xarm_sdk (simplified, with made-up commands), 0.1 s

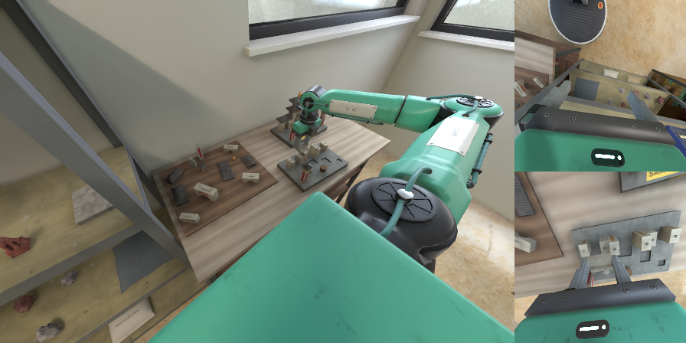R 429 -589 992, 0 0 -100, -14 -99 0, 43. L 315 278 1222, 0 0 -100, 0 100 0, 110. Base. Head -41 48. Camera 112 -53 1479, 50 -44 -75, -66 -75 0
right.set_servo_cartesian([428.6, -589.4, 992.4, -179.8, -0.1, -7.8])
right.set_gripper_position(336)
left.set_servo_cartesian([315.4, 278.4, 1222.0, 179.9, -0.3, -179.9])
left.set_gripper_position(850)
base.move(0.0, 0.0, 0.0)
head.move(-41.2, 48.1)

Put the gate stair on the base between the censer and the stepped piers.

right.set_servo_cartesian([402.9, -630.6, 982.1, -179.9, -0.1, -8.2])
right.set_gripper_position(259)
left.set_servo_cartesian([315.5, 278.4, 1222.0, 179.9, -0.3, -179.9])
